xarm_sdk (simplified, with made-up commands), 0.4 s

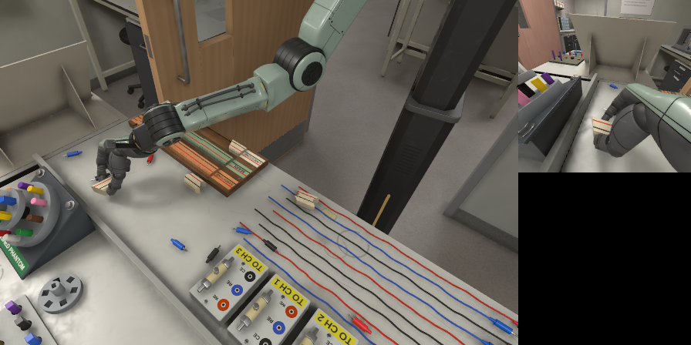R 522 572 47, 16 47 -87, 94 -33 0, 16, tips 19 31 148, 20 80 150, 8 52 83, -13 49 74. Base. Camera -49 853 637, 32 -62 -72, -87 -48 3
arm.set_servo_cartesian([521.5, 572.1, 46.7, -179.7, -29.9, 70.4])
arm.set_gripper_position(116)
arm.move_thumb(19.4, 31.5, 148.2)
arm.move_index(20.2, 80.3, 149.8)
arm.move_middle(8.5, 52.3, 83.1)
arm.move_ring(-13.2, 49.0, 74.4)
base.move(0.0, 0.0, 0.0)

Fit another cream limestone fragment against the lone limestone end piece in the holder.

arm.set_servo_cartesian([501.1, 525.5, 66.2, -179.7, -29.8, 84.5])
arm.set_gripper_position(9)
arm.move_thumb(20.6, 47.1, 144.2)
arm.move_index(22.2, 64.6, 145.8)
arm.move_middle(8.5, 52.3, 77.8)
arm.move_ring(-13.2, 50.0, 70.3)
base.move(-0.1, 0.0, 0.0)
